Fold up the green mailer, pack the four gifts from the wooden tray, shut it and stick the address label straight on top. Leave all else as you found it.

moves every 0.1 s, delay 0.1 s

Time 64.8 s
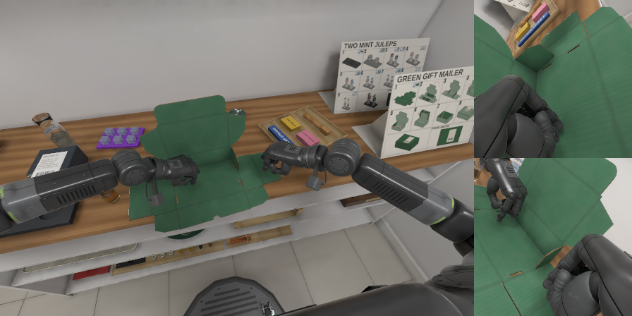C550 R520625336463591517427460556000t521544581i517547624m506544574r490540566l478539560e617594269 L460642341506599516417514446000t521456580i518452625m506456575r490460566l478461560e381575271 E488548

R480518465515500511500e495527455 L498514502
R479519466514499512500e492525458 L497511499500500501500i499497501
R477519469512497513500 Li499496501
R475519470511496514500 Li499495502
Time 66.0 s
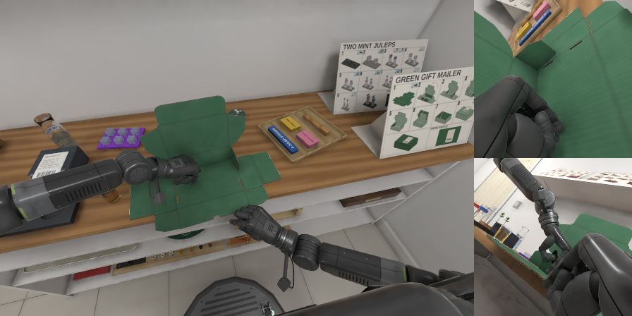C550 R495647307423550540455414523000t521544581i517547624m506544574r490540566l478539560e608611256 L460643343507598517417516447000t521456580i518455623m506456575r490460566l478461560e382576273 E488548

R499501501500500500500 Li498492502
Li498493502
hold
R498500507 L497512500i498492502
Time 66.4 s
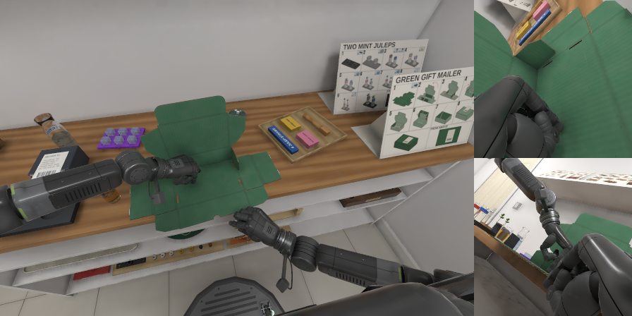C550 R495648307423550540455413523000t521544581i517547624m506544574r490540566l478539560e607612256 L460643343507598517417515447000t521456580i518455624m506456575r490460566l478461560e382576273 E488548

R495501516 L497513500
R493497521 L497514500
R495490517
R496481512 Li498488503
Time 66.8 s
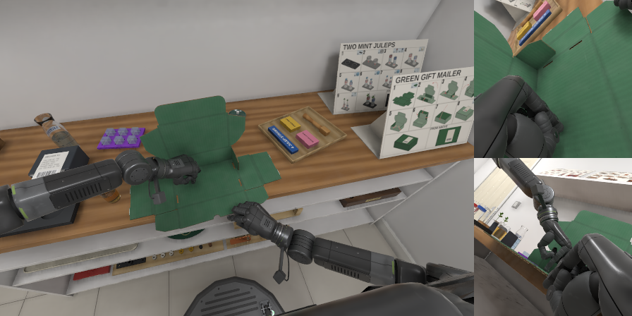C550 R493647313423550540455413523000t521544581i518545624m506544574r490540566l478539560e605613260 L460643343508598517417516447000t521456580i518456623m506456575r490460566l478461560e382576273 E488548

R497476511499500498500
R495474513498501497500i500503501 Li498487503
R494475516498503496500i499507502 Li498490503
R492477519498504495500t500501500 Li498489503
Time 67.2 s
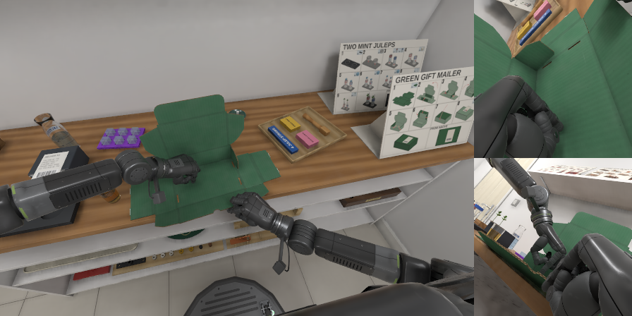C550 R492640316425553539453415525000t521543581i518542622m506544574r490540566l478539560e606612261 L460643343507598518417516447000t521456580i518454624m506456575r490460566l478461560e382576273 E488548

R491480522497505495500i498509503 L498514497
R491483524497505494500i498509503 Li498489503
R491487525496506494500i498509503 Li498488503
R491491526496506493500i499507502
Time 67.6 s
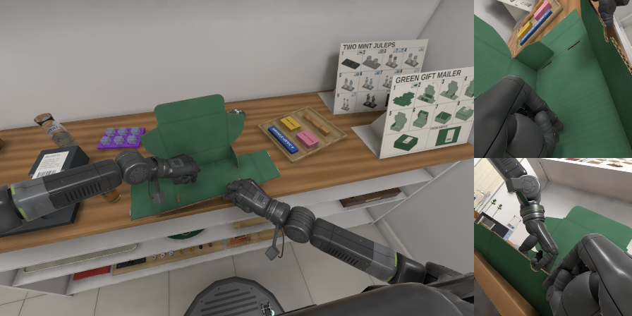C550 R490633324432560541448420531000t521544580i518545623m506544574r490540566l478539560e603615259 L460643343507598518417516447000t521456580i517453624m506456575r490460566l478461560e382576273 E488548

R490496527495507493500i498508503
R491501527495507492500i498509503
R492506525495508492500i498509503
R494508519495507493500
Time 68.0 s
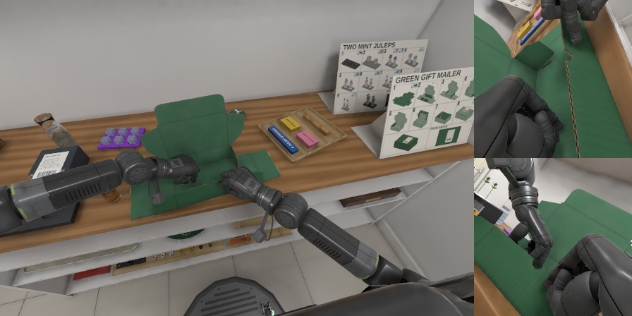C550 R487633334443570543444429542000t521544580i517547624m506544574r490540566l478539560e588625257 L460643343507598518417516447000t521456580i517452624m506456575r490460566l478461560e382576273 E488548

R497510512496505495500i498508502
R498512508497503496500
R499513506497503496500
R499512504i499506502 Li498488503
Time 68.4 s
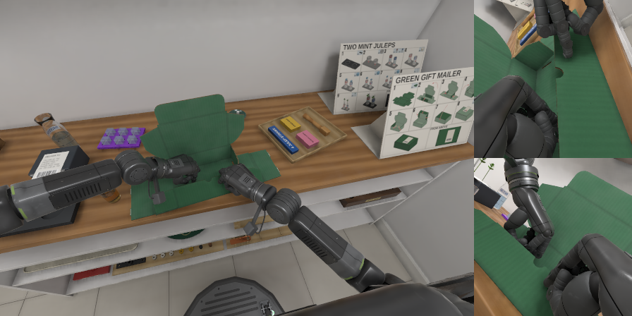C550 R486636337448575542442433547000t521544580i517550625m506544574r490540566l478539560e583628255 L460643343507598518417516447000t521456580i517452624m506456575r490460566l478461560e382576273 E488548

R500509502498501498500
Ri500502500
R499507503i499503501
Ri500501500 Li498489503
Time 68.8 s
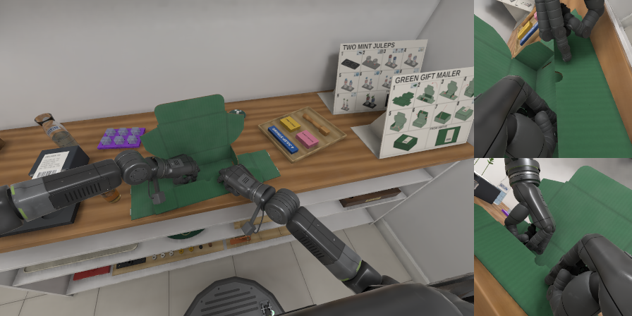C550 R486637337450576542442435549000t521544580i516554626m506544574r490540566l478539560e581629255 L460643344507598518417516447000t521456580i517452625m506456575r490460566l478461560e382576273 E488548

Ri500499500
Ri500499500
Ri500498500
Ri500499500 Li498488503
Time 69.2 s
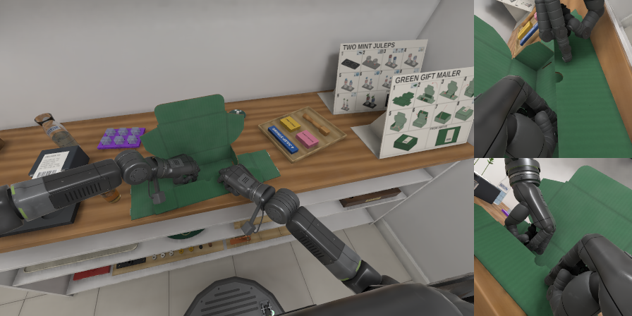C550 R486637337450576542442435549000t521544580i516553626m506544574r490540566l478539560e581629255 L460643344508598518417516447000t521456580i517452624m506456575r490460566l478461560e382576273 E488548

Ri500498499
Ri500497499
Ri501495498 Li498487503
Ri501495498
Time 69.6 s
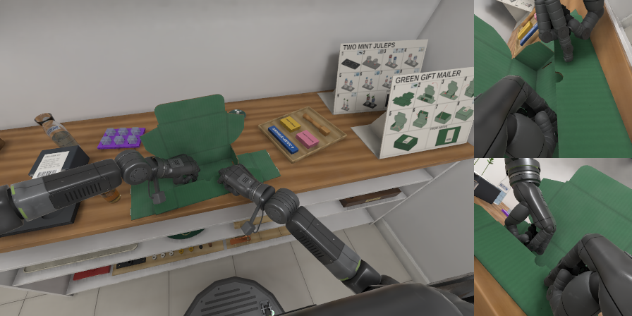C550 R486637337450576542442435549000t521544580i517551625m506544574r490540566l478539560e581629255 L460643343508598518417516447000t521456580i517452624m506456575r490460566l478461560e382576273 E488548

Ri501496499 Li497486503
Ri500498499 Li498491503
Ri500499500
Ri500499500
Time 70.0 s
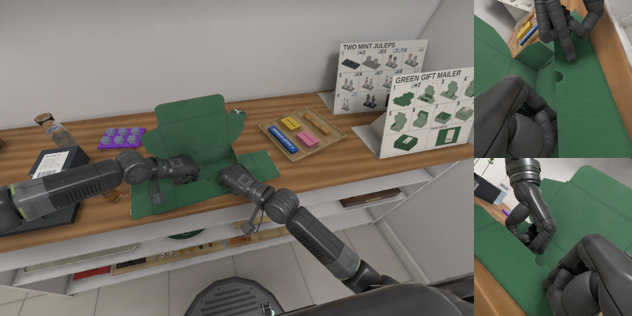C550 R485637337450576542442435549000t521544580i517547624m506544574r490540566l478539560e581629255 L460643343508598518417516447000t521456580i517451625m506456575r490460566l478461560e382576273 E488548

Li498489502
Li498490502
Li498491502
Li499493502
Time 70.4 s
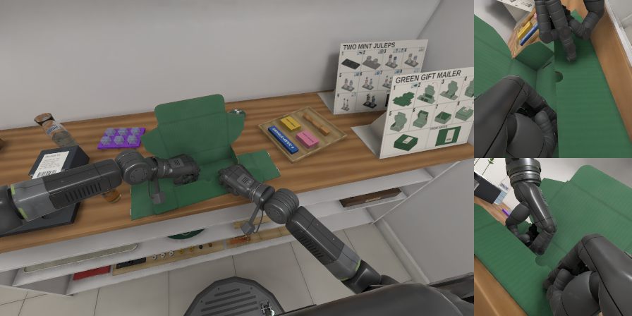C550 R485637337450576542442435549000t521544580i517547624m506544574r490540566l478539560e581629255 L460643343508598518417516447000t521456580i517451624m506456575r490460566l478461560e382576273 E488548

Ri499500500 Li499495502
Li499496502
Li499497501
Li499498501
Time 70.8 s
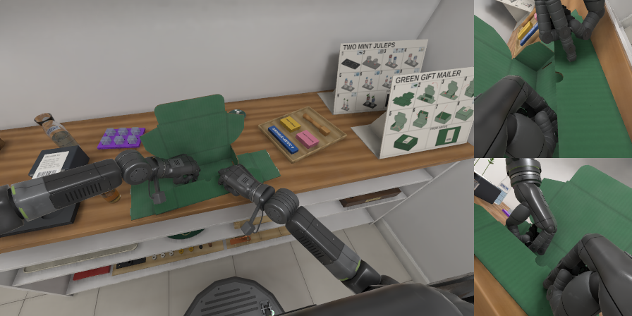C550 R485637337450576542442435549000t521544580i517547624m506544574r490540566l478539560e581629255 L460643344508598518417516447000t521456580i517452624m506456575r490460566l478461560e382576273 E488548

Li500499500
Li500500501
Ri500501500 Li500501500
Li500501500
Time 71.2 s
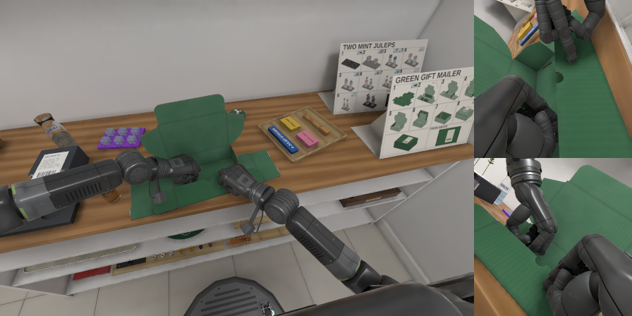C550 R485637337450576542442435549000t521544580i517547624m506544574r490540566l478539560e581629255 L460643344508598518417516447000t521456580i517454624m506456575r490460566l478461560e383576273 E488548

Li500501499
Ri499502501
hold
Li500499500
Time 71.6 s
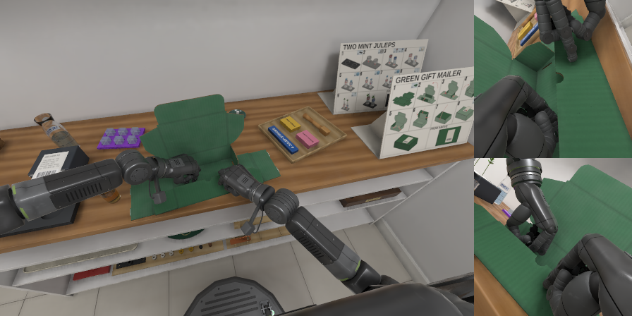C550 R485637337450576542442435549000t521544580i517547624m506544574r490540566l478539560e581629254 L460643344508598518417516447000t521456580i518454623m506456575r490460566l478461560e383576273 E488548

Li501504499
Li500501500
Li501506498
hold
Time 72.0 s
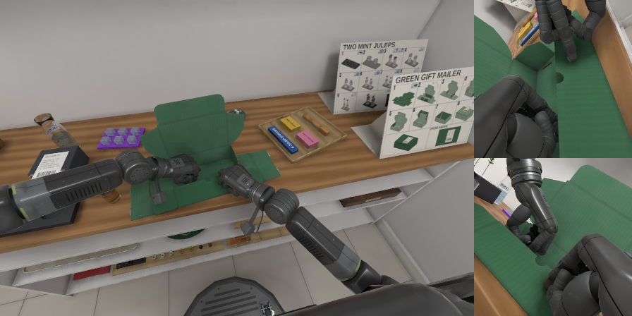C550 R485637337450576542442435549000t521544580i517548624m506544574r490540566l478539560e581629254 L460643344508598518417516447000t521456580i518454624m506456575r490460566l478461560e382576273 E488548

hold
Li501507497
hold
Li501507496
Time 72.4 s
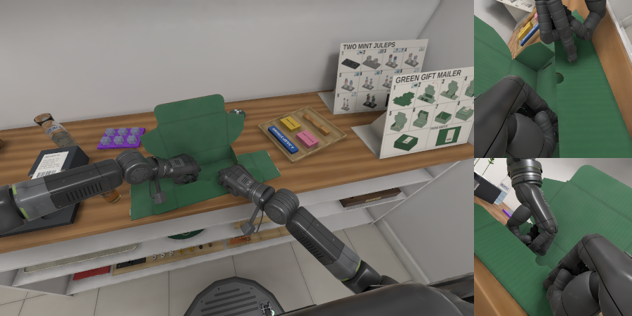C550 R485637336450576542442435549000t521544580i517548624m506544574r490540566l478539560e580629254 L460643344508598518417516447000t521456580i518455623m506456575r490460566l478461560e383576273 E488548

Li501507496
Li502508496
Li501506497
Li501507497
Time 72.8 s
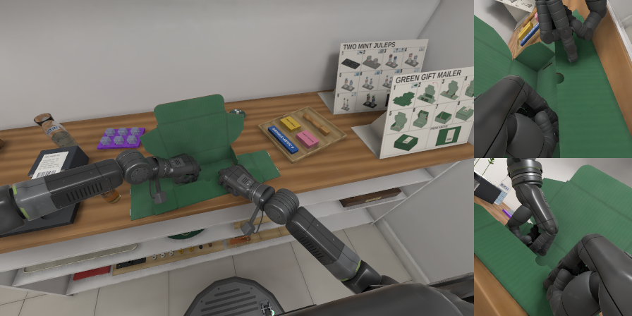C550 R485637336450576542442435549000t521544580i517548624m506544574r490540566l478539560e581629254 L460643344508598518417517447000t521456580i519456623m506456575r490460566l478461560e383576273 E488548

Li500508497
Li501508497
Li502509496
hold
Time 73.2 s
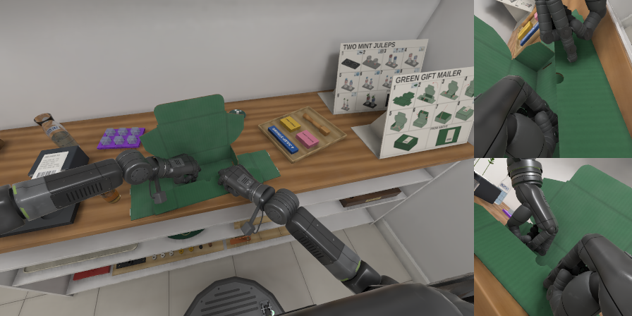C550 R485637336450576542442435549000t521544580i517548625m506544574r490540566l478539560e581629254 L460643344508598518417516447000t521456580i520458623m506456575r490460566l478461560e383576273 E488548

hold
Li501505497
Ri500501500 Li501504498
Li501504497
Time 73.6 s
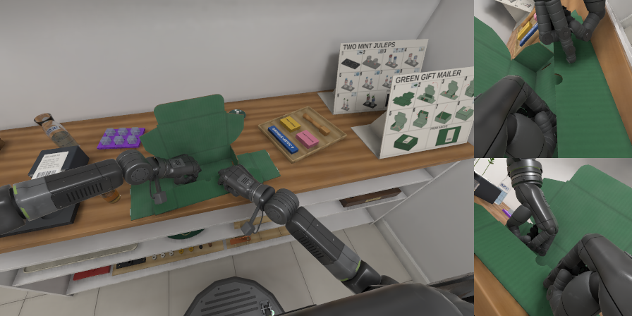C550 R485637336450576542442435549000t521544580i517548625m506544574r490540566l478539560e580629254 L461643343508598518417516447000t521456580i519459622m506456575r490460566l478461560e383576273 E488548

Li500503498
Li500506497
hold
Li499505498
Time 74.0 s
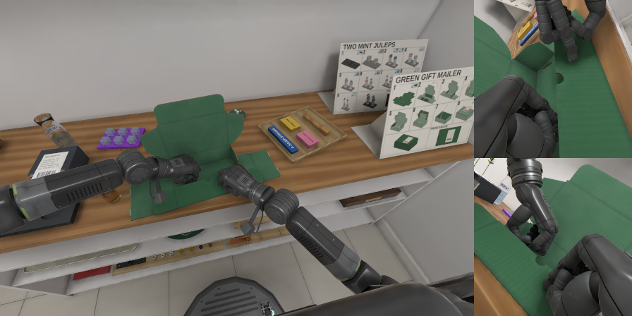C550 R485637336450576542442435549000t521544580i518547624m506544574r490540566l478539560e580629254 L460643344507598518417516447000t521456580i521460621m506456575r490460566l478461560e383576273 E488548

Ri499502500 Li498500500
Ri499503500 Li500501499
Ri499503500
Ri499504501
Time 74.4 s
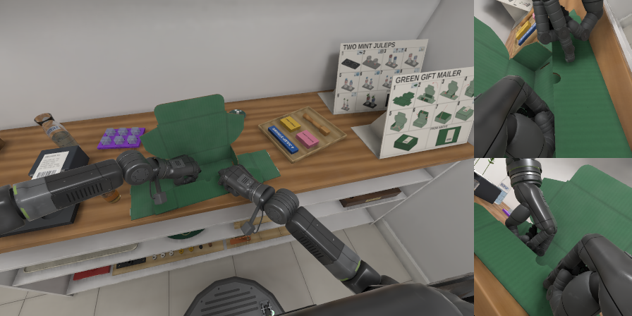C550 R485637337450576542442435549000t521544580i517547624m506544574r490540566l478539560e580629255 L461644343507598517417515447000t521456580i519464619m506456575r490460566l478461560e383576273 E488548

R502499500501499501500 Li499498501
R504489494505496505500i499505501 Li499497502
R507484487507493508500i499506501 Li498497502
R508487480508491510500i498508502 Li498496502
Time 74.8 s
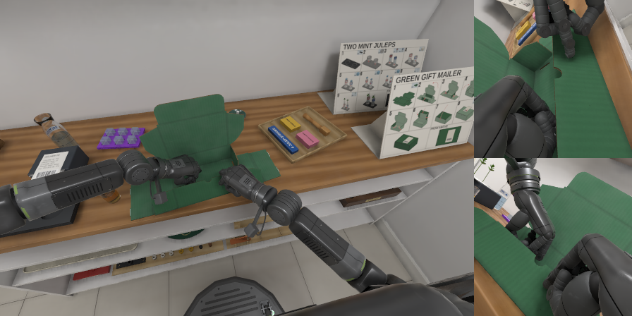C550 R486634335446572543443431545000t521544580i517547624m506544574r490540566l478539560e584627255 L461644343507598517417515447000t521456580i520465618m506456575r490460566l478461560e383576273 E488548

R509496476506493509500i498508502 Li498497502
R509503474504496507500i498507501 Li498496502
R511507475501500504500 L495507498i498495503
R516509480499504502500i500499500 L495497498i498496502
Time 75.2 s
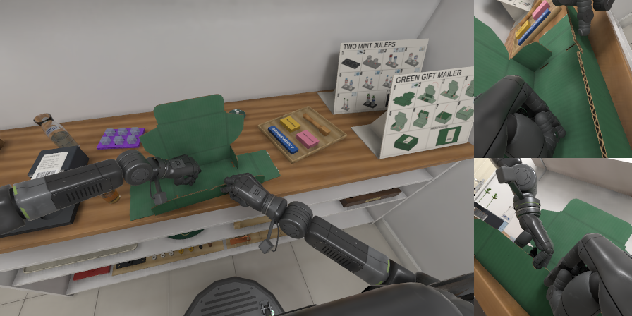C550 R489632325435562543448422535000t521544580i517551625m506544574r490540566l478539560e597620254 L461644343507598517417515447000t521456580i520465619m506456575r490460566l478461560e382576273 E488548

R523509489496509501500i500497499 L498493497499496501500i498495502
R531508499493514501500 L505494496499489500500i498497501
R537507504492516501500 L510501494499486499500i498495502e502510497
R540506506491517502500 L508509495500488499500i499496502e503515497
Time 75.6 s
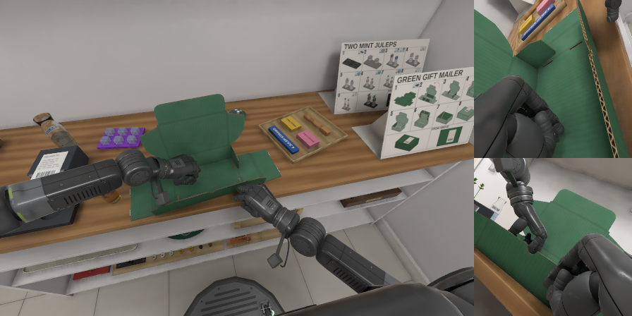C550 R500636321440564548455424546000t521544580i517548624m506544574r490540566l478539560e599619239 L461642340505599515422513439000t521456580i518459621m506456575r490460566l478461560e382576271 E488548

R540506507491517502500 L504511498500493499500
R540506508491517501500
R532505506493514501500 Li499496502
R518503504 Li499495502
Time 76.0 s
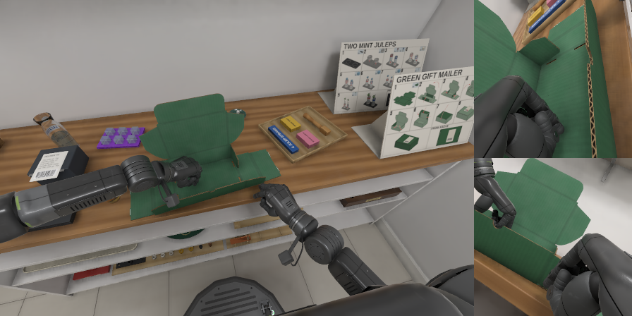C550 R516638324450569552469429563000t521544580i517548624m506544574r490540566l478539560e594620223 L463643341505598517428515433000t521456580i518459622m506456575r490460566l478461560e383579271 E488548

Li499494503
Li498490504
Li498489503
Li498491503
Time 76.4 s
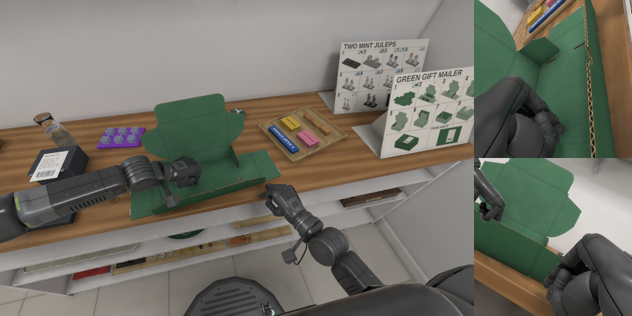C550 R519638325451569553472430566000t521544580i517548624m506544574r490540566l478539560e591620219 L463643341505598517428515433000t521456580i518458622m506456575r490460566l478461560e383579271 E488548

Li498488504
R500501502 Li498489503
R500501503 L502509499i498490503
R500501503 Li498489503
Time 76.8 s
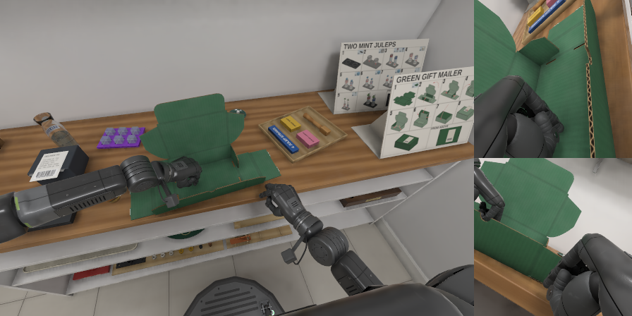C550 R519639325451569553472430566000t521544580i517548624m506544574r490540566l478539560e591620219 L463643341505598517428515433000t521456580i518456623m506456575r490460566l478461560e383579271 E488548

Li498490503
Li498489503
hold
R501501502 Li498488504
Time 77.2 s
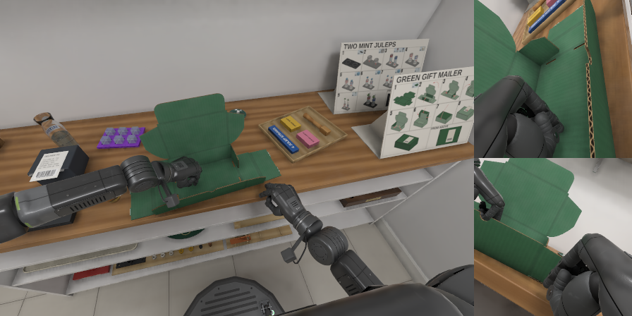C550 R519639325451569553472430566000t521544580i517548624m506544574r490540566l478539560e591620219 L463643341505598517428515433000t521456580i518457623m506456575r490460566l478461560e383579271 E488548

R502507512498501501500 Li498487504
R503514524497502503500 Li498486504
R502512534497500505500 Li497484504
R500506537499497506500 Li497483505
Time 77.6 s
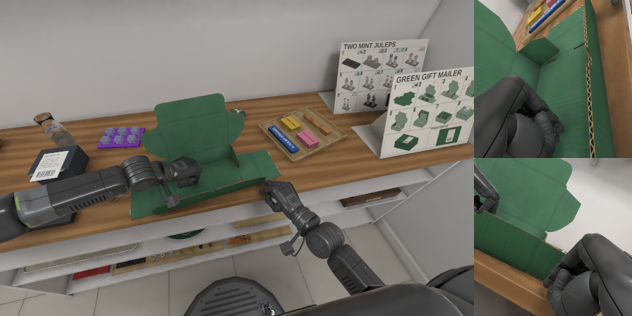C550 R520642331450569552475431568000t521544580i517548624m506544574r490540566l478539560e591622223 L463643341505598517428515433000t521456580i518456623m506456575r490460566l478461560e383579271 E488548

R496499537499494507500 L501509499i497484504
R491496533497493507500 Li497483504
R486494528494492507500 Li498486504
R483493523491491506500i500498500 Li498487503
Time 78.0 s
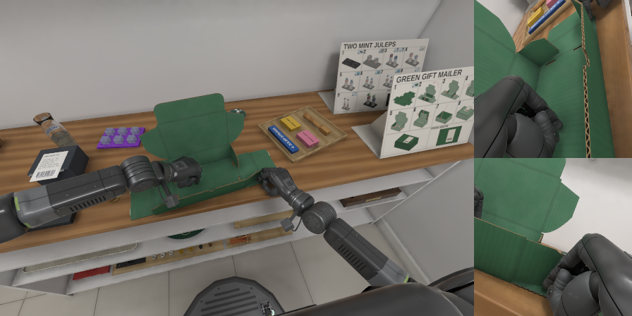C550 R516642344440566546476431568000t521544580i517546624m506544574r490540566l478539560e598620243 L463643341505598517427515433000t521456580i517449625m506456575r490460566l478461560e383579271 E488548

R481492518489490502500 Li498488502
R481490513486490498500i500502501e500491536
R481489507485491494500e491499526 Li498490502
R481488503486492492500i499503501e487503522
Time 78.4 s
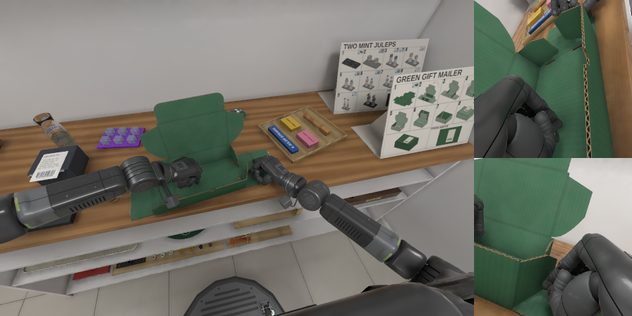C550 R509639349434571527468442575000t521544580i518545624m506544574r490540566l478539560e602615261 L463643340505598517428515433000t521456580i517449625m506456575r490460566l478461560e383580271 E488548

R483489501487493489500i499504501e486503523
R485489499488493488500 Li499491502
R486491497489494486500
R486492495491494483500i499504501 Li499492502
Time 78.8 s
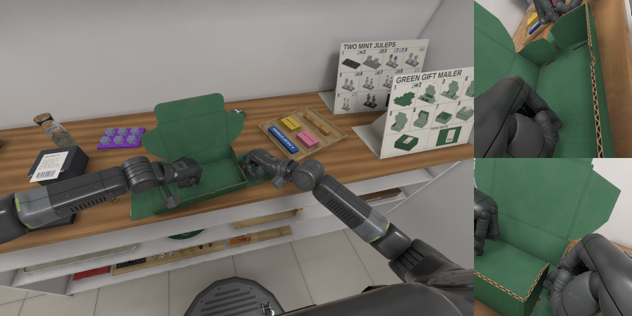C550 R503635348444582508453461579000t521544580i517547624m506544574r490540566l478539560e597616270 L463643340505598517428515433000t521456580i517450625m506456575r490460566l478461560e383580271 E488548

R487493495492494481500
R488493494493494481500 Li499493502
R487495491494495481500i499505502
R485497486495497481500
